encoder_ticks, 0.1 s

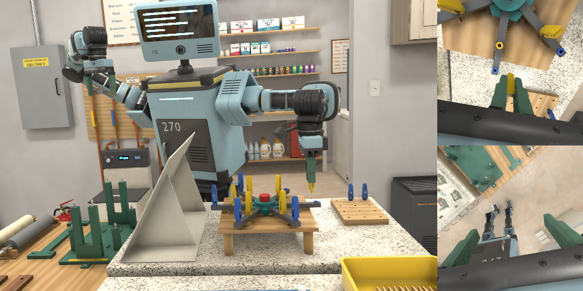R joints 143 43 -90 109 -51 106 -108, 326 -190 1317, 0 0 -100, 0 -100 0, 110. L joints -40 89 54 91 89 -94 -65, 347 616 1053, 0 1 -100, -91 -42 0, 11. Torso joints 504. Base. Camera 1292 885 1336, -85 -50 -18, -50 86 -6
3672,2539,1026,3289,1470,3256,814,110,1593,3058,2666,3086,3059,983,1310,11,504,0,0,2048

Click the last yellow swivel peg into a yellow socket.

3672,2539,1026,3289,1470,3256,814,110,1577,3144,2635,3053,3112,1034,1345,0,504,0,0,2048
